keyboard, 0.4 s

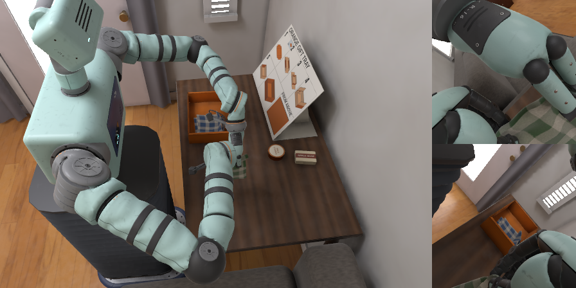R -23 875 586, 0 100 0, -16 0 99, 0, tips 14 36 103, 18 46 105, 3 48 104. L 50 874 595, 0 100 0, -15 0 99, 0, tips 13 -35 103, 18 -47 105, 3 -46 104. Base. Camera 1063, -1 79 61, 100 1 0

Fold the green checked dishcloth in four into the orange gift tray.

R> a9 r14 w2 L> a8 r13 w2
